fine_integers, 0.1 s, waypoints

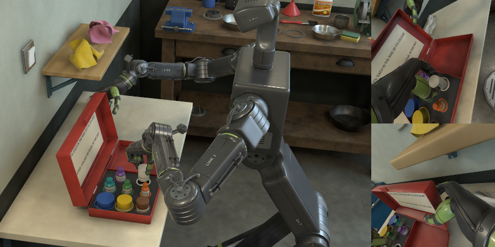R 556 -42 1006, -14 87 -48, 99 10 -10, 58, tips 15 11 124, 24 84 125, 6 83 125, -10 40 66, -21 39 60. L 364 150 928, 0 0 -100, -75 66 0, 30, tips 15 -23 124, 24 -67 125, 7 -68 126, -10 -42 56, -22 -42 51. Base. Camera 37 1476 1965, 12 -84 -53, -98 -17 5
55601,-4173,100640,-14987,-15656,-7779,5774,1541,1073,12449,2372,8376,12506,626,8320,12539,-967,4043,6570,-2125,3914,5958,36374,15009,92818,-12857,28653,3,2957,1474,-2294,12438,2405,-6736,12541,669,-6766,12574,-999,-4220,5603,-2190,-4186,5074,0,0,0

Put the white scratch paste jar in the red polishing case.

55560,-4122,100647,-14985,-15659,-7787,5629,1552,1165,12353,2364,8253,12497,629,8314,12536,-980,3990,6568,-2066,3923,5965,36378,15016,92445,-12853,28637,-2,1505,1602,-4115,12018,2307,-5810,12372,634,-5830,12264,-951,-4094,5699,-2153,-4187,5062,-1,7,1
